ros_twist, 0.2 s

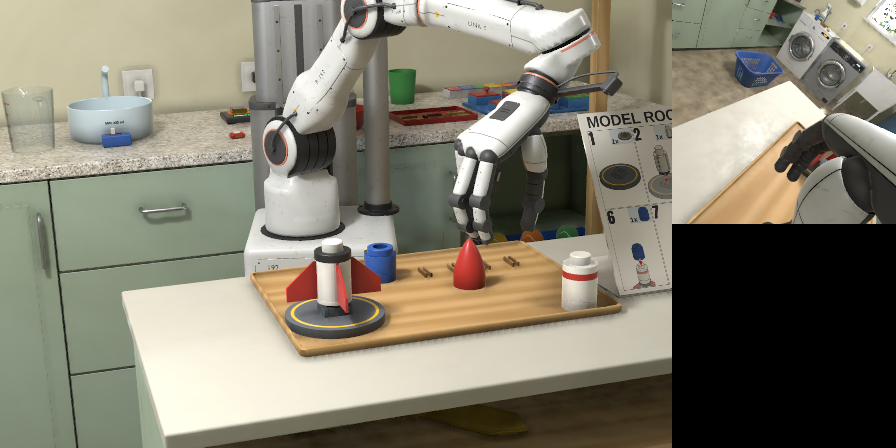R 631 329 141, 1 1 -100, 53 -85 0, 66, tips 21 23 177, 34 110 178, 9 110 178, -14 57 94, -31 56 84. Base. Camera 2207 110 602, -96 -2 -28, -1 100 -3

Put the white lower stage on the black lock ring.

twist: {linear: {x: -0.016, y: 0.211, z: -0.030}, angular: {x: -0.01, y: 0.05, z: 0.10}}
gripper: {position: 0.066}
thumb: {thumb_x: 0.000, thumb_y: 0.000, thumb_z: 0.000}
index: {index_x: 0.000, index_y: 0.000, index_z: 0.000}
middle: {middle_x: 0.000, middle_y: 0.000, middle_z: 0.000}
ring: {ring_x: 0.000, ring_y: 0.000, ring_z: 0.000}
little: {little_x: 0.000, little_y: 0.000, little_z: 0.000}
cmd_vel: {linear: {x: 0.000, y: 0.000}, angular: {z: 0.00}}
